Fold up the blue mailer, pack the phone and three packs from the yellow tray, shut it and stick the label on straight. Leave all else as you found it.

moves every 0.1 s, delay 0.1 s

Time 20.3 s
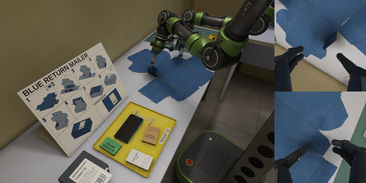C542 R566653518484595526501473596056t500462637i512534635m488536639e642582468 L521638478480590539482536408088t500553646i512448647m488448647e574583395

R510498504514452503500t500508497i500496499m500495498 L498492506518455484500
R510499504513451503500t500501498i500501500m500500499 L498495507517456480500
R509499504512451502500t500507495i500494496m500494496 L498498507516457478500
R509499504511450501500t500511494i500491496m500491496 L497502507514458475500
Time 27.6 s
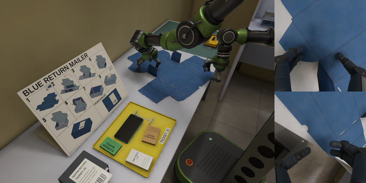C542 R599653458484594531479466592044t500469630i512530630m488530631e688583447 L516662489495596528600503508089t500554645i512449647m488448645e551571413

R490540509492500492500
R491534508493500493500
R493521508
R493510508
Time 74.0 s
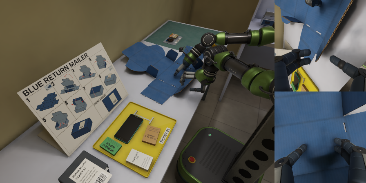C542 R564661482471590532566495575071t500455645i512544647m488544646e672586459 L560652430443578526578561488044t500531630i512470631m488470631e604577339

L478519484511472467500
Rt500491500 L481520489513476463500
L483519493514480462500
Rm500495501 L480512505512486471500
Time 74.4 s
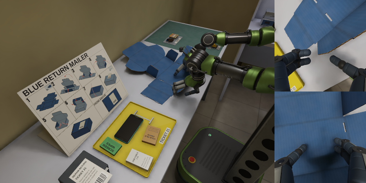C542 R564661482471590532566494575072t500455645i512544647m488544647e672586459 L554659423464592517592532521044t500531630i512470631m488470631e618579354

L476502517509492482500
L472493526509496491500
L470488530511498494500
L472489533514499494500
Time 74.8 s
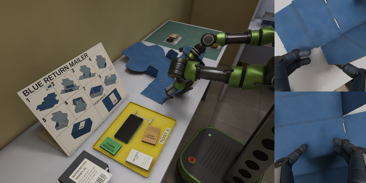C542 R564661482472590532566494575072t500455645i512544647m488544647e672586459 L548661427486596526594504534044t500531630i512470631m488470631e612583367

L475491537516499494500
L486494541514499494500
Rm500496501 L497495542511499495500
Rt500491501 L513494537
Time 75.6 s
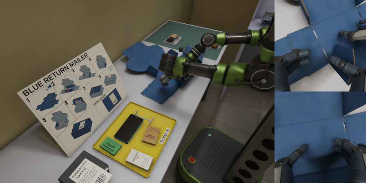C542 R564661482471590532566495575071t500456646i512544647m488544647e672586459 L547655448493589545593490535043t500531629i512470631m488470631e602585371

L541514499495500504500
L530513497
Rt500490500 L515508498
L488497501502500499500
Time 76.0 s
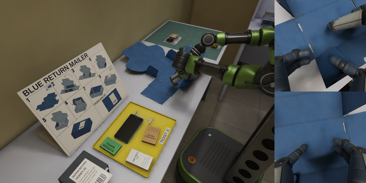C542 R564661482471590532566495575071t500455646i512544647m488544647e672586459 L560658449490591540593495535044t500531629i512470631m488470631e607583363

L466488504504500496500
Rm500496501 L463487504505500496500t500501501
L474491503
L488497501
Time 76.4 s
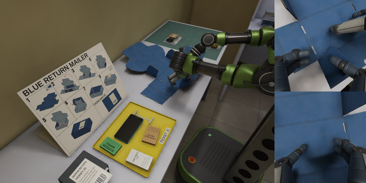C542 R564661482471590532566495575072t500455646i512544647m488544647e672586459 L554656450492590543593492535044t500531629i512470631m488470631e605584366

hold
hold
hold
L480497493501500499500t500508507i500492507m500492507
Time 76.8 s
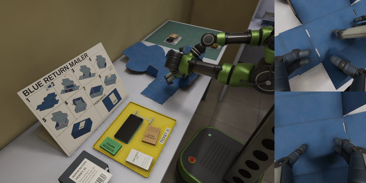C542 R564661482471590532566495575072t500455646i512544647m488544647e672586459 L552655450493590544593491535045t500532630i512470631m488470631e604585368

L462492484502500498500t500516517i500485516m500485516
L450486472t500522515i500478514m500478514
L451483464501498497500t500525508i500479508m500479508
L461484469499491488500t500526502i500476503m500476503
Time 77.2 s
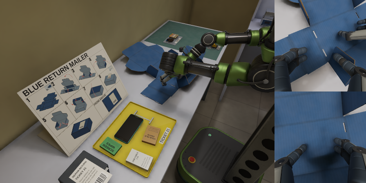C542 R564661482471590532566495575072t500455646i512544647m488544646e672586459 L544653446494589546593489535075t500547644i512455644m488455644e602585372

L470487479497483478500i500479501m500479501
L479492492495476468500t500511499
Rt500490499m500497501 L484496501494472463500t500505499i500493499m500493499
L487498506494471460500i500498500m500498500
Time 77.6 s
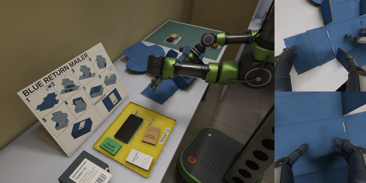C542 R564661482471590532566495575072t500455646i512544647m488544646e672586459 L533648438504590544584473547126t500572646i512429647m488429647e595586377

L488499509494470460500i500499500m500499500
L489500511494471459500
L489500512494471459500
Rt500490501 L489500513494471459500
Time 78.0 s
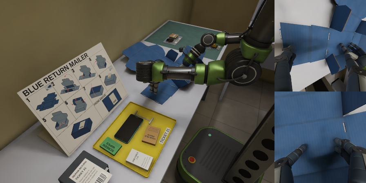C542 R564661482472590532566494575072t500455645i512544647m488544646e672586459 L530647440529585544546448571126t500575645i512426647m488427647e585586380

L488501514493471460500
L487501517491471460500
L485501522489471461500
L483501528486471462500
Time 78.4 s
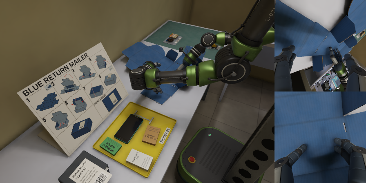C542 R564661482471590532566495575072t500455645i512544647m488544646e672586459 L527647444549571551496443582126t500575645i512426647m488427647e577585382

L481502532482472463500
L479502533477475464500
L480502532474479463500
L482503529472483462500
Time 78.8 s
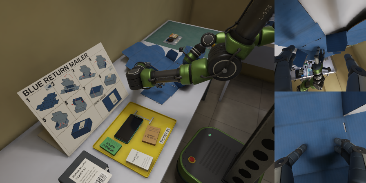C542 R564661482471590532566495575072t500455645i512544647m488544646e672586459 L522647453560557556452470582126t500575645i512426647m488427647e571584385

L485503525474485463500
L490503517481490473500
L494502509489494484500
hold
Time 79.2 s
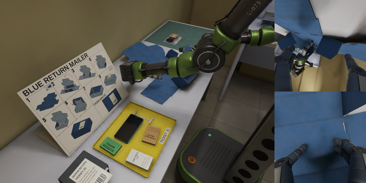C542 R564661482471590532566495575072t500455645i512544647m488544646e672586459 L517648461571546553435514575126t500575645i512426647m488427647e560580391

Rm500497502
hold
hold
L508507509500500501500
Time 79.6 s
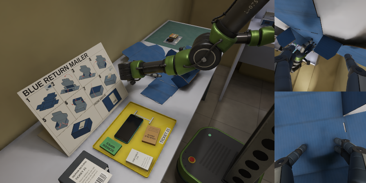C542 R564661482472590532566494575072t500455645i512544647m488544646e672586459 L517648462573544552435521573126t500575645i512426647m488427647e558579392

Rt500489501 L517513517
L526515518500499500500
L529510512501499498500
L529498502504497494500
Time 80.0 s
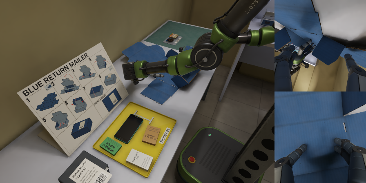C542 R564661482471590532566495575071t500455646i512544647m488544647e672586459 L522651466573544553435521573126t500575645i512427647m488427647e560579393

L527486494508495490500
Rm500498501 L526480488511493487500
L528479485512492485500t500498501
L531483483512493485500
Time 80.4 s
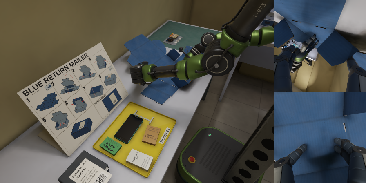C542 R564661482471590532566495575071t500455646i512544647m488544647e672586459 L531647465573533560433521571126t500578644i512426647m488427647e569583389

L533487481511493485500t500495502
L535494480509494488500
L535500480507494491500t500494503
Rt500488500 L531507482504495495500t500494503
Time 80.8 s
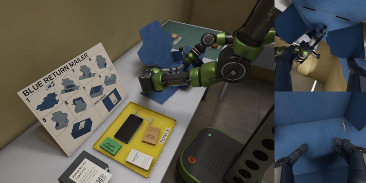C542 R564661482471590532566495575071t500455646i512544647m488544647e672586459 L541642459571515568430522568126t500577644i512427647m488427647e580585383

L525512486502495497500t500494503
L515512491t500494502
Rt500488499
L503507498t500498500
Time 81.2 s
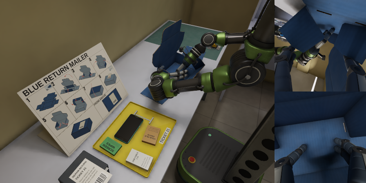C542 R564661482471590532566495575071t500455646i512544647m488544647e672586459 L548643455568511573427520565126t500573646i512427647m488427647e590586379

Rm500498501
hold
Lt500499501
Rt500489500 L502506500
L502508500499501499500t500499501
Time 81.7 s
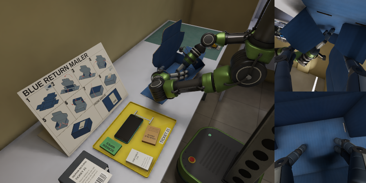C542 R564661482471590532566494575072t500455645i512544647m488544646e672586459 L548643455567512573426519565126t500573646i512427647m488427647e590586379

Rm500499501 L501511499502502503500
L501513499503502505500t500499500
L500511500
L499509501i500501500m500501500
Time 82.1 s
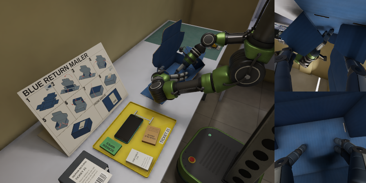C542 R564661482471590532566495575072t500455645i512544647m488544646e672586459 L548645455568512573426512567126t500574646i512426646m488427647e589586379

L498508503t500496502i500505502m500504501
L497508503t500492503i500509503m500507502
L497508504t500491503i500510504m500507502
L497508504498500497500
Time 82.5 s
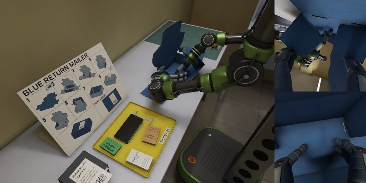C542 R564661482471590532566495575072t500455645i512544647m488544646e672586459 L548645455568513573426511567125t500570647i512425646m488431648e588586379

Rt500490500 L498509504497500497500
Rm500500501 L498509504
L497509504
Rt500490501 L497510504
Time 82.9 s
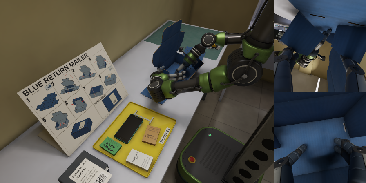C542 R564661482471590532566495575072t500455645i512544647m488544646e672586459 L547645456567513573426512566116t500564649i512429648m488434649e587586380

L496510504498501497500
L496510504498501498500
L495510504t500501499i500507501m500502500
Rm500499502 L496511504499500499500
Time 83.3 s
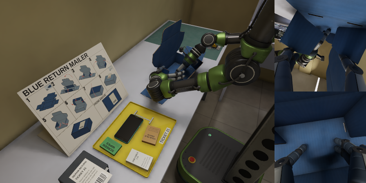C542 R564661482471590532566495575072t500455646i512544647m488544646e672586459 L546645457568512572427513567112t500560650i512429648m488435649e586586380

L497511503499500500500
Lt500503498i500507501m500502500
hold
Rm500500501
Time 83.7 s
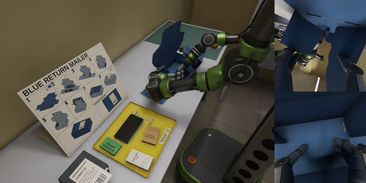C542 R564661482471590532566495575072t500455646i512544647m488544647e672586459 L545645457568512573426513566104t500556650i512432647m488437649e585586381

Rt500490500 Lt500503499i500508502m500502500
hold
Rt500489499 Li500507501m500503499
Lt500503499i500507501
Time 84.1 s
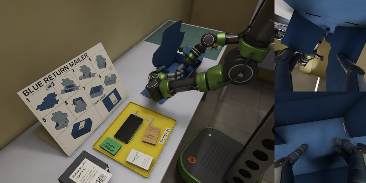C542 R564661482471590532566495575072t500455646i512544647m488544647e672586459 L545645458568512573426513566100t500554649i512435648m488440649e584586381

hold
Lt500502499i500506501m500502500
Rt500490500 Lt500503498i500506500
Lt500506498i500503500m500499500
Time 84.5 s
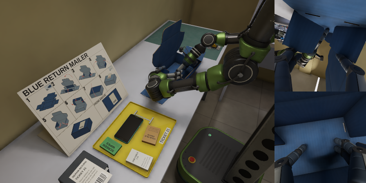C542 R564661482471590533566494574072t500455645i512544647m488544647e672586459 L545645458568512573426513566095t500552649i512438648m488442648e584586381

Lt500513498i500497500m500493499
Rm500501501 Lt500517497i500493499m500490498
Lt500518497i500494499
Lt500518496i500496499m500495499
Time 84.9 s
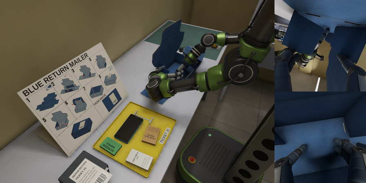C542 R564661482471590533566494574072t500455645i512544647m488544647e672586459 L545645458568512573426512567105t500556648i512433647m488436647e585586381

L498512501498500499500t500518495i500499500
Lt500518495
Rt500491500 L498512500t500507497i500506501m500505500
Lt500494498i500515501m500512500
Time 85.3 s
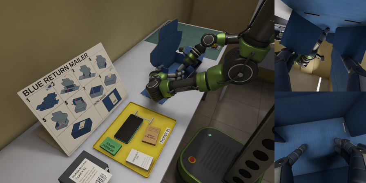C542 R564661482471590532566494575072t500454645i512544647m488543646e672586459 L546645458568512572427510567118t500566647i512429645m488432647e584586381

Lt500492499m500512500
Lt500491499i500514501m500512500
Lt500491499i500514501m500512500
Rt500491501m500501501 Lt500491499i500514501m500511500
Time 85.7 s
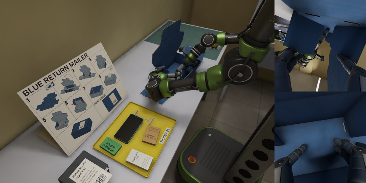C542 R564661482471590532566494575072t500455645i512544647m488544646e672586459 L545645458568512572427512567091t500552646i512441646m488447647e584586381

Lt500496500i500513501m500505500
Rm500501501 Lt500497500i500506500m500504500
Li500505500
Lt500496500i500502500m500503500
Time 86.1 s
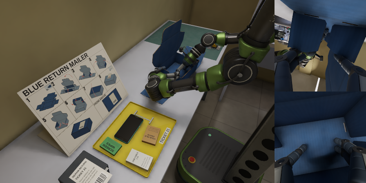C542 R564661482471590532566495575072t500456646i512544647m488545646e672586459 L544645458567513573426512566075t500546645i512453646m488455647e584586381

Rt500490500 Lt500493500i500505501m500505500
Lt500491500i500506501m500507500
Lt500494500i500504500m500505500
Rt500489500 Lt500499500m500501500
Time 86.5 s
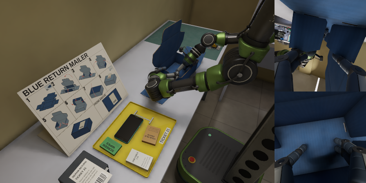C542 R564661482471590532566495575072t500455646i512544647m488545646e672586459 L544645458567513573426513566064t500539645i512457647m488460647e584586381

Lt500502500i500499500m500498500
Rm500500502 Lt500503500i500498500
Lt500503500i500497500m500497500
Lt500504500i500497500
Li500497500
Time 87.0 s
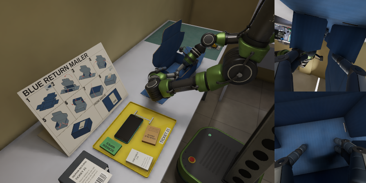C542 R564661482471590532566495575072t500455646i512544647m488544646e672586459 L544645458568513573426513566064t500540645i512458647m488459647e584586381

hold
Lm500499500
Lt500503500i500498500
R500510499500498498500t500484499i500505500m500506501 L501510501m500499500
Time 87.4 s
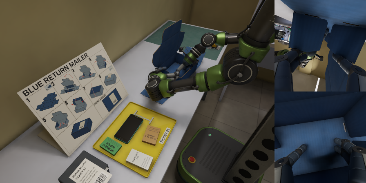C542 R564661482471590532566494575072t500455646i512544647m488544647e672586459 L545645458568513573426513566067t500541645i512456646m488458647e584586381

R496499497500495498500t500483499m500507501 L500510501t500504500m500498500
R496486502506492494500t500502495i500495494m500496494 Lt500505500m500497500
R498470513517492487500t500510494i500495497m500496495 L500510501t500506500m500497500
R506456531524493484500t500514495i500493495m500495496 Lt500508501
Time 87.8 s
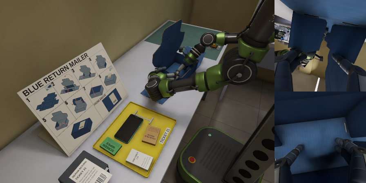C542 R564661482472591532563493577084t500445645i512546646m488546647e671586459 L544645458568512572427513567067t500540645i512454646m488456647e584586381

R519452549523496484500t500506500i500498500m500499500 Lt500510501
R530456563513499490500t500502501i500498499m500499500 Lt500512500
R538463573499501498500t500502500 Lt500512500
R541473576485503507500 Lt500513500
